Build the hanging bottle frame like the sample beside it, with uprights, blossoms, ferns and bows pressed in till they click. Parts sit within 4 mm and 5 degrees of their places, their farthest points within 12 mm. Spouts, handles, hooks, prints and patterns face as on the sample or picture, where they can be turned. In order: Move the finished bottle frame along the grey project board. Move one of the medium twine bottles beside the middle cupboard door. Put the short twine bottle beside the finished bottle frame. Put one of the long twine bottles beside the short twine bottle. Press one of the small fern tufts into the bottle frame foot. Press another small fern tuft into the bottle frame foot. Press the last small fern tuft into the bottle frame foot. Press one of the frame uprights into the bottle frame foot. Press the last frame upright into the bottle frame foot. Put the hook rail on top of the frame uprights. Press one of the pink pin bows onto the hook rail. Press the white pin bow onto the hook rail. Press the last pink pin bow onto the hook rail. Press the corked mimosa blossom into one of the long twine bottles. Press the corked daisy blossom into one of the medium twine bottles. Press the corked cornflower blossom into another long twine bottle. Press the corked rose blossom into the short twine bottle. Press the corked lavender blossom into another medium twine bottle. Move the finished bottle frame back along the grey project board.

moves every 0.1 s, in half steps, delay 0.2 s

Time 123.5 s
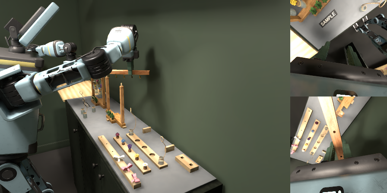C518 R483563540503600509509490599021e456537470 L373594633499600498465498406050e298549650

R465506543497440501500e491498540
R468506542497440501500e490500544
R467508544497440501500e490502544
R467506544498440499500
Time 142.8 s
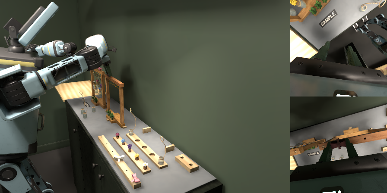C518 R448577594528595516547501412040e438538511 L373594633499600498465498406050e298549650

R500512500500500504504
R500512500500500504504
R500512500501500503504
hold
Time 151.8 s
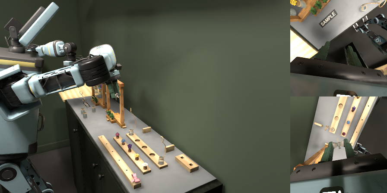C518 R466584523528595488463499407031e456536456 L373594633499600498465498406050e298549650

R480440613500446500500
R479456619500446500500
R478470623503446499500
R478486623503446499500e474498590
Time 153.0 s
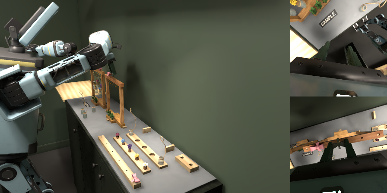C518 R457571578527595515547500412036e447534496 L373594633499600498465498407050e298549650

R500500500500500500504
R503500499500500500504
R501500498500500500504
R500500500500500500504
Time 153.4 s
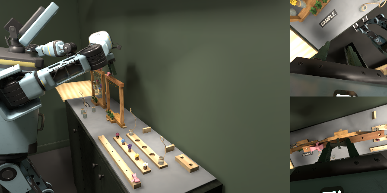C518 R456571578527595515547500412043e447534496 L373594633499600498465498406050e298549650

R500500500500500500504
hold
R500502500502500501504
R498504499504502502500
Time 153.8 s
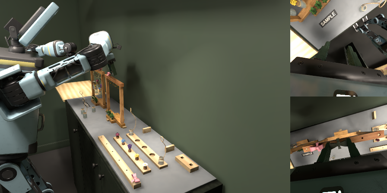C518 R457571578527595515547500412046e447534495 L373594633499600498465498406050e298549650

R498506499505502503500
R498510499
R501512498
R500512500
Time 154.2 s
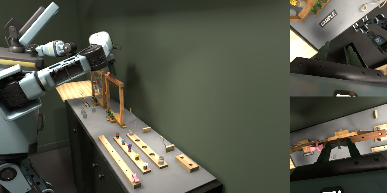C518 R456572578526595517546503411047e448535494 L373594633499600498465498406050e298549650

R500508500500500500504
hold
hold
hold
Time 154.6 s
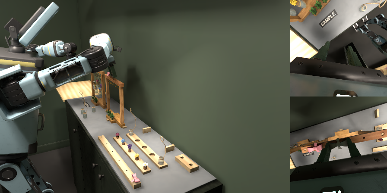C518 R456575577526595517546503411047e448536494 L373594633499600498465498406050e298549650

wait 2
R500508500
R500516500
R500518500
R500516500
R500514500
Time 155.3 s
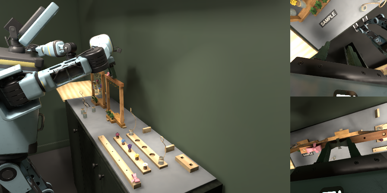C518 R456577577526595517546503411047e449537494 L373594633499600498465498406050e298549650

hold
hold
hold
R500508500
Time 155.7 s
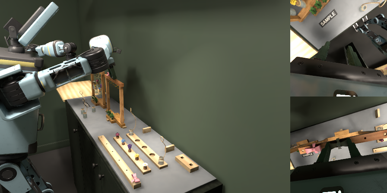C518 R456577577527595517546503411047e449537494 L373594633499600498465498406050e298549650

R499502502500500500510
R501502503500500500509
R502500501
hold
R498498499
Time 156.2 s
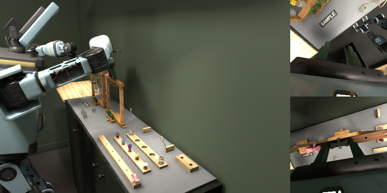C518 R456577578527595517546503411056e449537494 L373594633499600498465498406050e298549650

R495484497
R491468491500500500504
R490462466e503474470
R491466437
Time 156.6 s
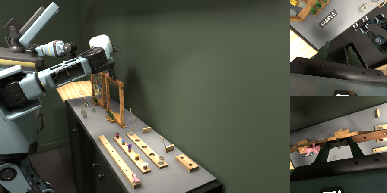C518 R455575577527595517546503411056e449536493 L373594633499600498465498406050e298549650

R498488405
R505510382
R509524373500502500500e529514378
R510526371500506500500e517512375
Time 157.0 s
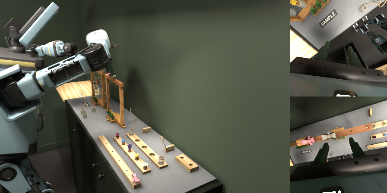C518 R454570561527595517546503411060e454534475 L373594633499600498465498406050e298549650

R514530371500520500500
R521536375497536501500
R528538389497548501500
R532538407497558501500
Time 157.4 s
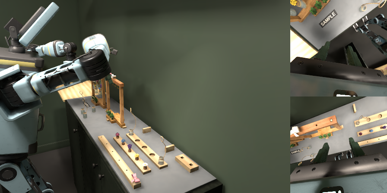C518 R456576533529595515537504407060e456538449 L373594633499600498465498406050e298549650

R535538419499562502500
R533536425499562502500e492514454
R531536424497562501500e491512460
R531536424497562501500e491516460
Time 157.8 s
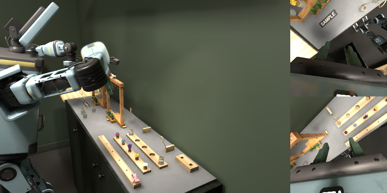C518 R462584513531595501494503400060e455543437 L373594633499600498465498406050e298549650

R531536424499562502500
R530536426500562500500
R530536426498562499500
R529534427500562500500
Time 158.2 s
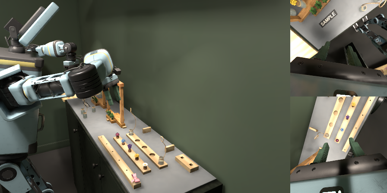C518 R469592496527595486449502414060e452547427 L373594633499600498465498406050e298549650

R527536426500562500500
R527536426500562500500
R527536426499562502500e483514467
R526534428499560502500
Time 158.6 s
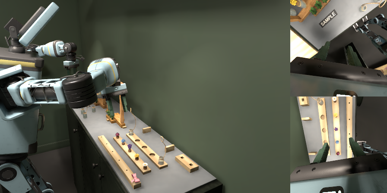C518 R475600480518595475415502447060e449553419 L373594633499600498465498406050e298549650

R526534428500560500500
R526536428500562500500
R525536430500562500500
R525534430500560500500
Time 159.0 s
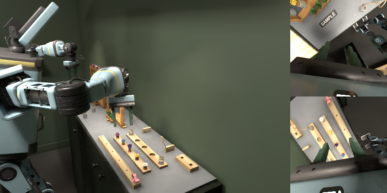C518 R480608464504595469400501491060e445556412 L373594633499600498465498406050e298549650

R525536430500560500500
R525536432500562500500
R526536433500562500500
R528534434500560500500
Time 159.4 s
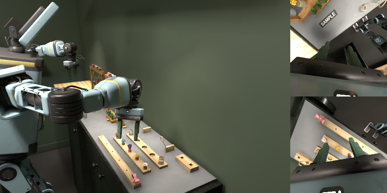C518 R486616449489595471407501538060e442560407 L373594633499600498465498406050e298549650

R528534434502560501500e493504492
R527534435502560501500
R525532441500556500500
R521530448500548500500
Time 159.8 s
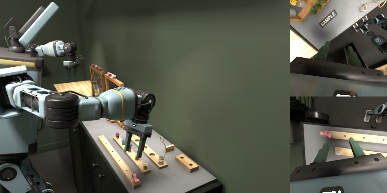C518 R491624434476595480435500576060e441562405 L373594633499600498465498406050e298549650

R517522461501536498500
R511514477498522499500
R505506489498510499500
hold
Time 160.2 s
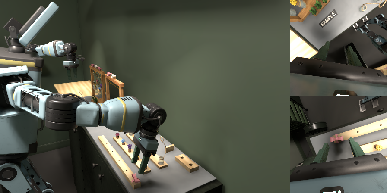C518 R496629423471595489463500593060e441563406 L373594633499600498465498406050e298549650

hold
hold
R498514499
R494528499
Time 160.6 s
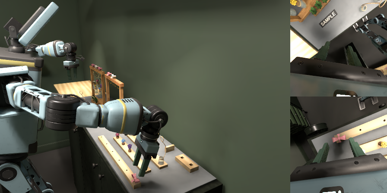C518 R496630423471595489465500594060e441564406 L373594633499600498465498406050e298549650

R490536497
R490538497
R490536497
R492528498
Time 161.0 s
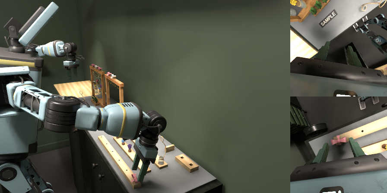C518 R494637422471595489465500594060e440565405 L373594633499600498465498406050e298549650

R495516497
R498504499
R500500500502500501500
R501500503502500501494
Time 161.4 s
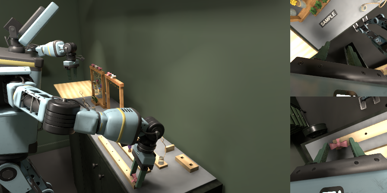C518 R493641422471595489465500594060e440566405 L373594633499600498465498406050e298549650

R500500500
R500500500500500500494
hold
R500500500500500500494
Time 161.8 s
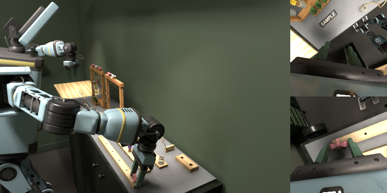C518 R493641422471595490465499594049e440566405 L373594633499600498465498406050e298549650

hold
R500500500500500500494
hold
R500500500500500500494
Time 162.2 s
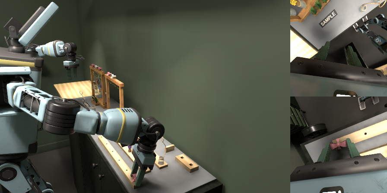C518 R493641422471595490465499594042e440566405 L373594633499600498465498406050e298549650

hold
R500500500500500500494
R500498500
R500488500500500500494
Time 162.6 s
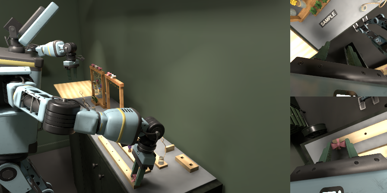C518 R493641422471595490465499594037e440566405 L373594633499600498465498406050e298549650

R500474500
R500464500
R499458502498500499494
R494454517
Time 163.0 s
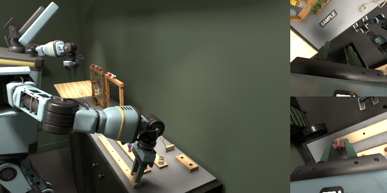C518 R493636422471595490465499594034e439565404 L373594633499600498465498406050e298549650

R486452538500500500504
R475452568e502482501
R466450592500500500504
R461448606
